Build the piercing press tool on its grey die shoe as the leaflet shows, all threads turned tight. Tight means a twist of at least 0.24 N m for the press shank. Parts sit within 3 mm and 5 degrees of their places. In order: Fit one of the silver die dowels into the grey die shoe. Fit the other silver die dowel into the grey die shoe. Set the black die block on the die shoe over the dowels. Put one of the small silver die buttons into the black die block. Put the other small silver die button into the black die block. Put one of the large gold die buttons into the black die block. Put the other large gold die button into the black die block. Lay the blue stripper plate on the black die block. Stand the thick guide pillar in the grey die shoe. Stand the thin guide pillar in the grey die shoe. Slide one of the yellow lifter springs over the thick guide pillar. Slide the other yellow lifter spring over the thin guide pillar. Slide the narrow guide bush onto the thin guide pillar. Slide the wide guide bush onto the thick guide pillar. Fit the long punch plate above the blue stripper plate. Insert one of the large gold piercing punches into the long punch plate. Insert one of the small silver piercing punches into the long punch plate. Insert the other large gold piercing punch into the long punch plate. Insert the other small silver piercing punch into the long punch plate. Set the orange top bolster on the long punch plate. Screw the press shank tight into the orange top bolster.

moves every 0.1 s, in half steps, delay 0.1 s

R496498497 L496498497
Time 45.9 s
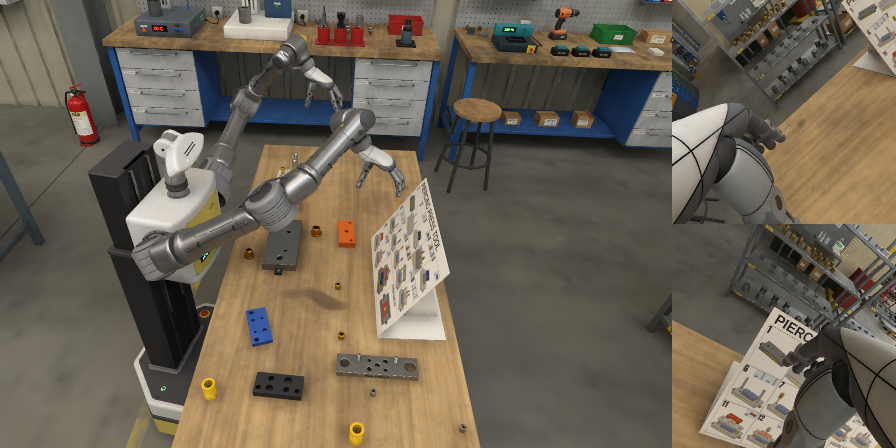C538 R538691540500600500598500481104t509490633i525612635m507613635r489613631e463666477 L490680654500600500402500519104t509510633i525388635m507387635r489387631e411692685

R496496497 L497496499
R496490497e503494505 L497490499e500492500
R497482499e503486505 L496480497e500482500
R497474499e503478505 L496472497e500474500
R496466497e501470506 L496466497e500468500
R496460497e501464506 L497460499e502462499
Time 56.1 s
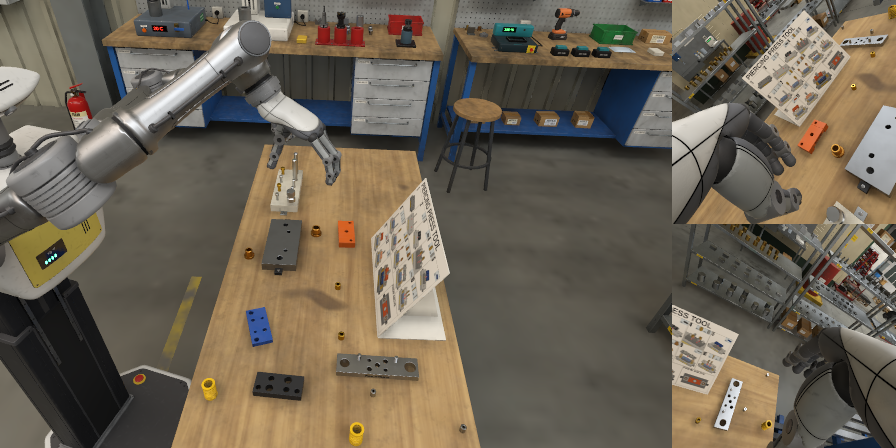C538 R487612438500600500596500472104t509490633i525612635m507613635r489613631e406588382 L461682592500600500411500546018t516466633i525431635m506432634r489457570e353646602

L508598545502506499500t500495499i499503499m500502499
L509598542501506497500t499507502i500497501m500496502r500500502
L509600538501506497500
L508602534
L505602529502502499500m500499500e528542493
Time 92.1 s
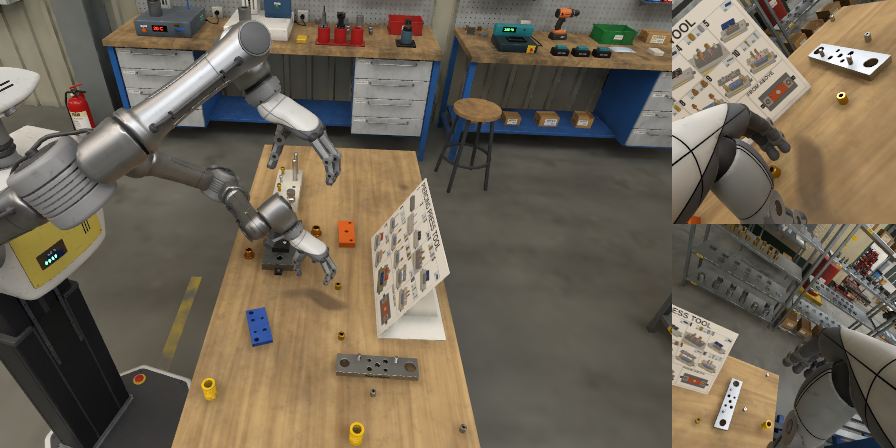C538 R487612438500600500596500472104t509490633i525612635m507613635r489613631e406587382 L492734479499600500403499523067t512491634i526408635m507407635r489457571e413705552

L546504402499512498500e559496420
L546504402499510498500
L547506404499510498500
L548506401499512498500
L548506401499512498500
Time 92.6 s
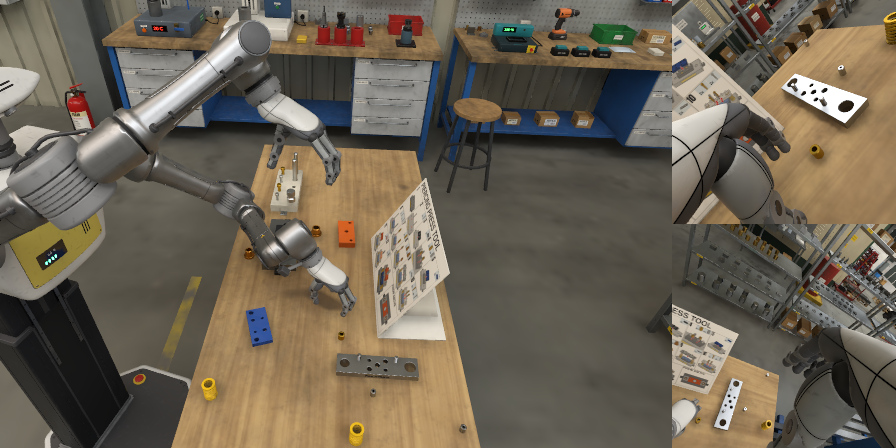C538 R487612438500600500596500472104t509490633i525612635m507613635r489613631e406587382 L506736452499600501406499534067t512491634i526408635m507407635r489457571e428703529

L547506404499510498500
L547506404498510496500
L547504404498510496500
L546504402499510498500
L546506402499510498500
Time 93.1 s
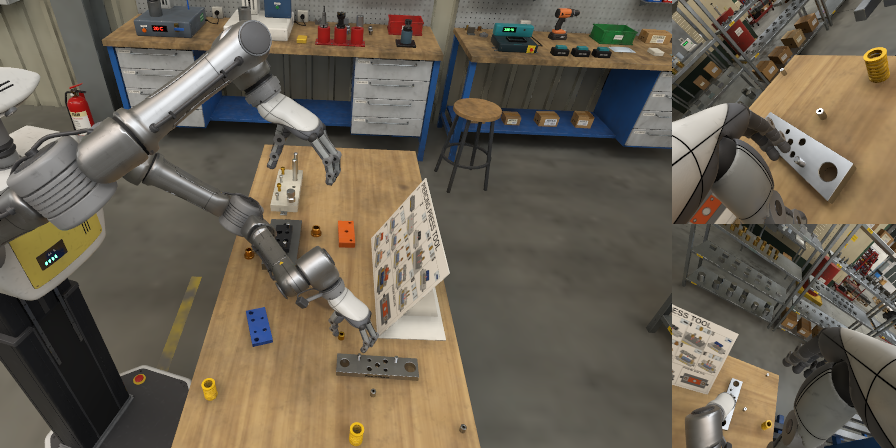C538 R487612438500600500596500472104t509490633i525612635m507613635r489613631e406587382 L519738426499600501410499543067t512491634i526408635m507407635r489457571e437696503

L545506405498510496500
L546506407498510496500
L538506422499508498500
L524502444498506496500
L510500471
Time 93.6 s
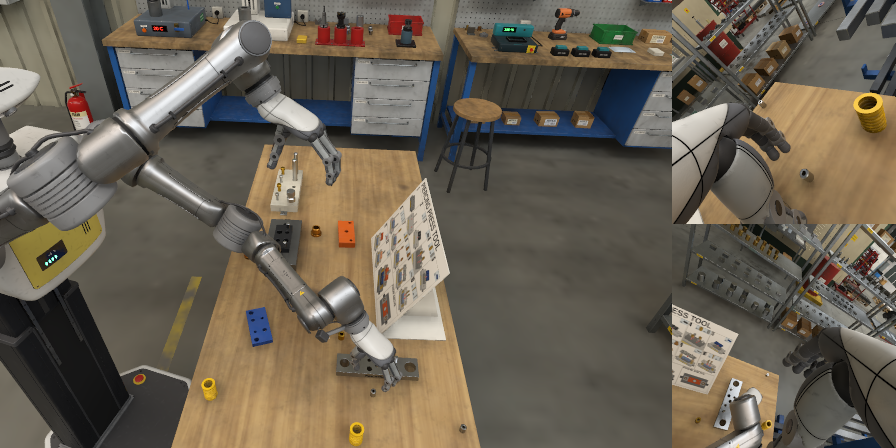C538 R487612437500600500596500472104t509490633i525612635m507613635r489613631e406587382 L530740404499600501414499551067t512491634i526408635m507407636r489457571e440682473

L501500493
L497500504
hold
hold
hold
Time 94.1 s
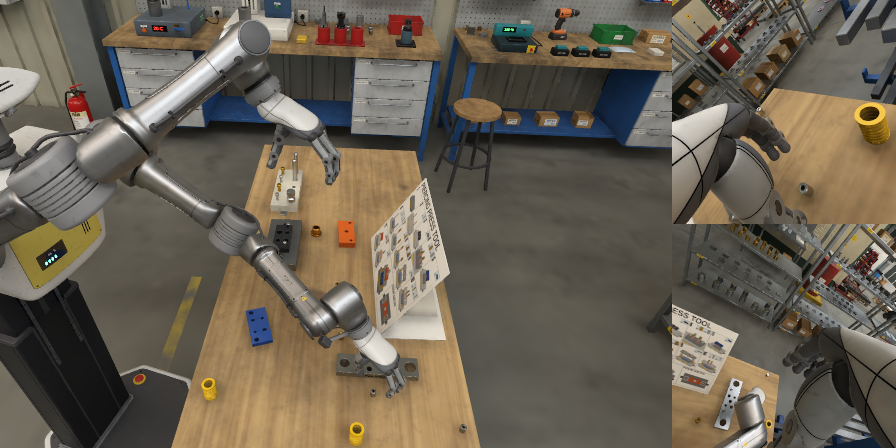C538 R487612438500600500596500472104t509490633i525612635m507613635r489613631e406587382 L531740403500600500414500551067t512491634i526408635m507407636r489457571e439681470

hold
L492498502
hold
L493498503
hold
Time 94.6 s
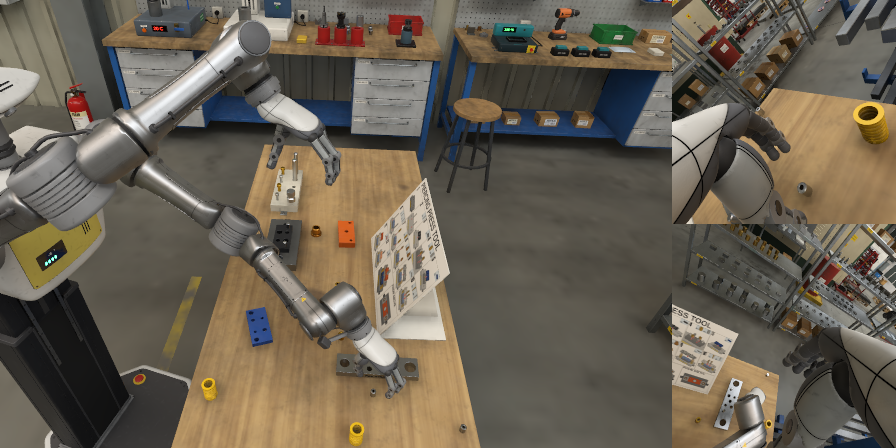C538 R487612437500600500596500472104t509490633i525612635m507613635r489613631e406587382 L531740403500600500414500551067t512491634i526408635m507407636r489457571e439681471

hold
L495504503t500498500i500502500m500502500
L495514503498502501500t501495500i500505500m500505500
L495526503t501492500i500508500m500509500
L495532503500500500500t502490500i500510500m500510500
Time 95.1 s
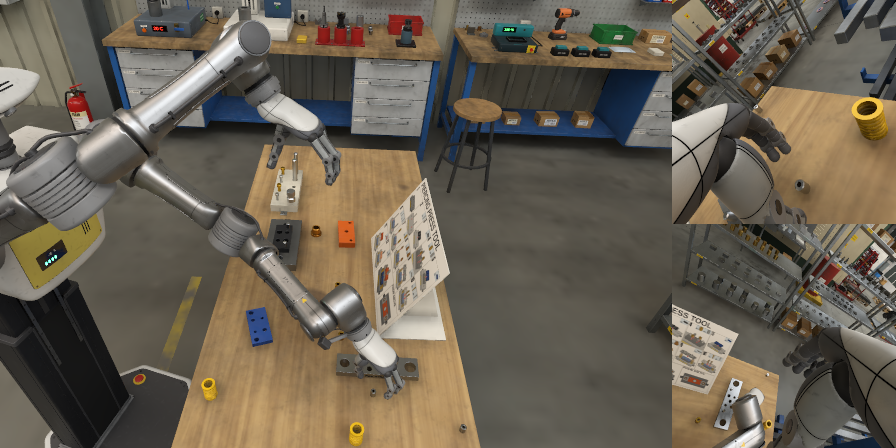C538 R487612437500600500596500472104t509490633i525612635m507613635r489613631e406587382 L531744403500600500414500551057t513486634i526412635m507412636r489457571e439681469

L495530503t502489500i500511500m500511500
L492520502t502490500i500511500m500511500
L492506502t501491500i500505500m500506500
L492498502500500500500t500498500i500505500m500505500
Lt500498500i500504500m500503500
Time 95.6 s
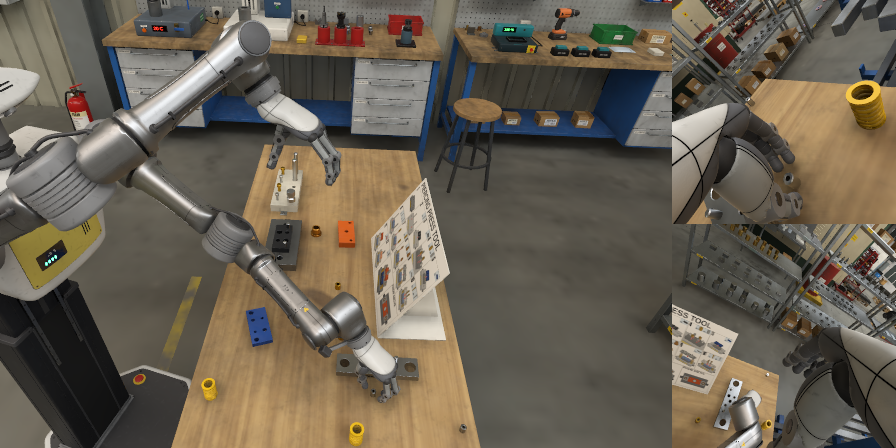C538 R487612437500600500596500472104t509490633i525612635m507613635r489613631e406587382 L531749403499600500414500551030t515472634i526426636m507426636r489457571e437680463

Lt500501500i500501500m500501500
Lt501490498i499505499m500505498r500500499
Lt500499500i500501500m500501500r500499500
Lt500498500i500504500m500504500r500500501
Lt500499501i500504500m500504500r500500501
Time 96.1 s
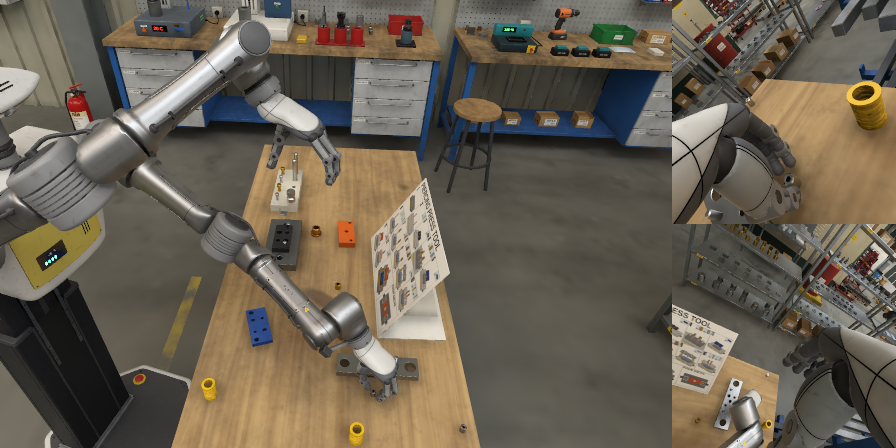C538 R487612437500600500596500472104t509490633i525612635m507613635r489613631e406587382 L531749403500600500414500551023t515469634i526430635m507430635r489456571e436679463

Li500505500m500505500
Lt500497500i500505500m500505500
Lt501496500i500504500m500504500
Li500505500m500505500
Lt501496500i500505500m500505500
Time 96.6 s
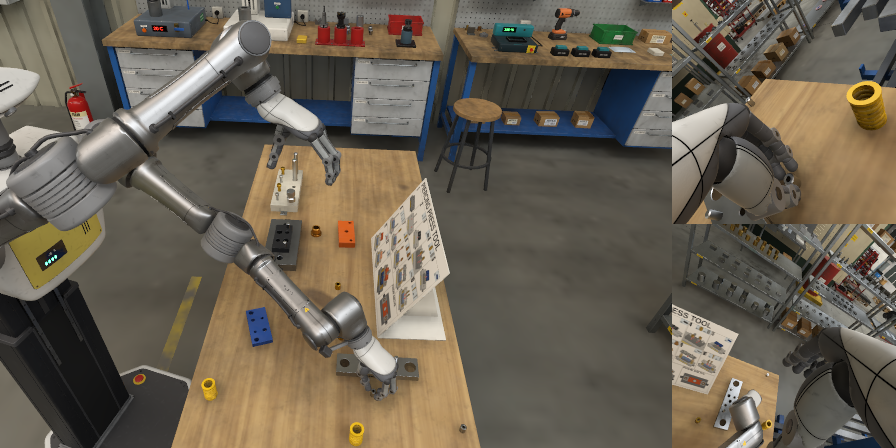C538 R487612437500600500596500472104t509490633i525612635m507613635r489613631e406587382 L531749403500600500414500551010t516465634i526438635m507438635r489456572e436679463

Lt501496500i500505500m500505500
Lt500501500i500506500m500501500
Lt500496499i499502499m500501499r500500499
Lt501491497i499502498m499503498r500500497
Lt501488497i499502498m499504498
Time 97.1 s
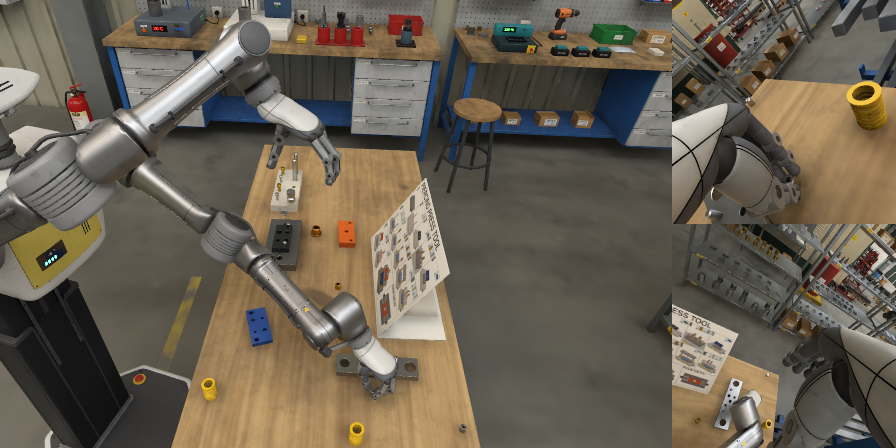C538 R487612437500600500596500472104t509490633i525612635m507613635r489613631e406587382 L531749403500600500414500551006t516464634i526441635m507441635r489456571e436679463

L489488505t501492498m500503499r500500497
L487472506t500493498m500504498r500500497
L483456519500504500500t500493498i499505499m500505498r500500497
L473444540500512500500t500492497i499505498r500500497e521526599
L463444560500518500500t500490497i498506498m500506497r500500497e520526619
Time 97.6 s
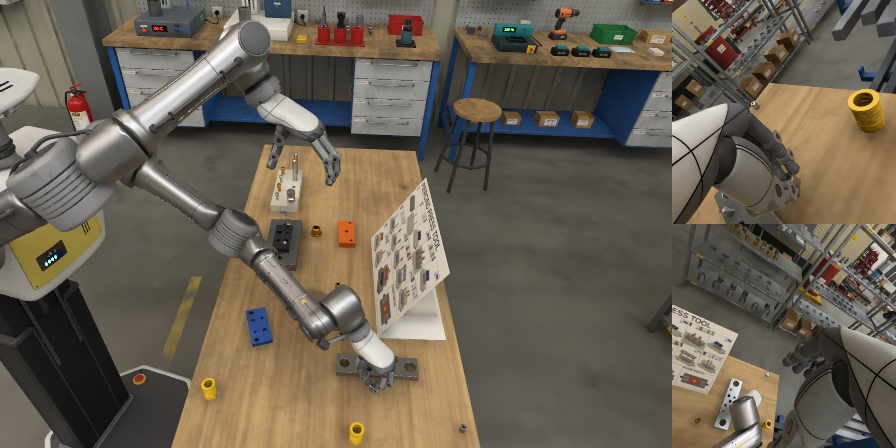C538 R487612437500600500596500472104t509490633i525612635m507613635r489613631e406587382 L529743406500600500415500553005t516462634i526441636m507441635r489456566e438684472

L453456578499522503500t500490497r500499497
L446470591499526503500t500490497r500499497
L444478596499528503500t500490497i499505498
L444486596500530504500t500489497r500499498
L444488596502530504500t500489497
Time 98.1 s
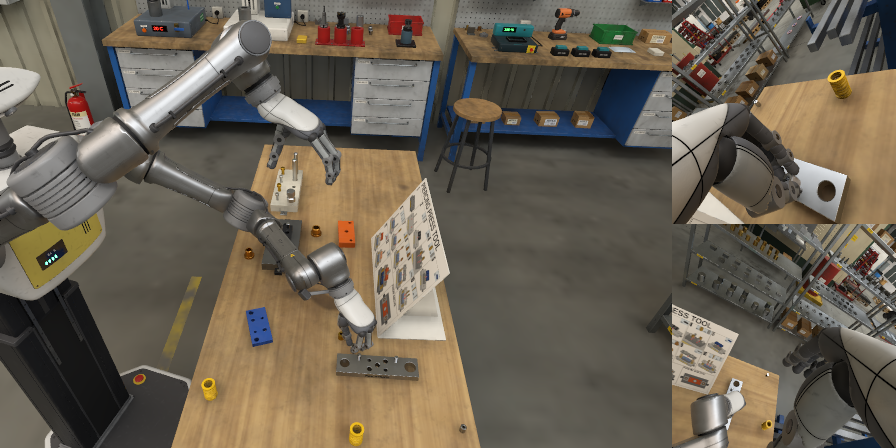C538 R487612438500600500596500472104t509490633i525612635m507613635r489613631e406587382 L516734430501600500430501572005t516463634i526442635m507441635r489455562e438693514

L444490596502530504500t500489497m499505498r500499499
L444490596499530503500t500489497r500499499
L444490596499528503500t500490497
L444488596500528504500t500490497
L444488596502530504500t500490497
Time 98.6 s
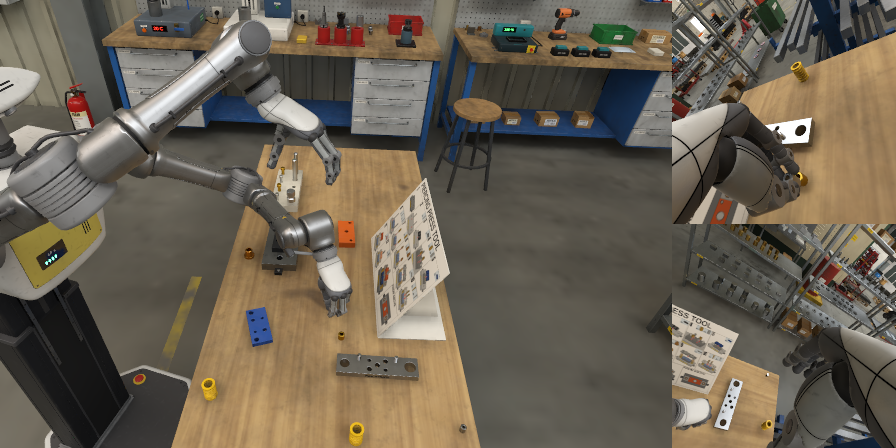C538 R487612438500600500596500472104t509490633i525612635m507613635r489613631e406587382 L501731456501600500451500587005t517462634i526441635m506441635r489454560e430691543

L446488595501530502500t500490497
L446488595499528503500t500490497
L444490596499528503500t500490497
L444490596499528503500t500490497
L446488595500528504500t499490497
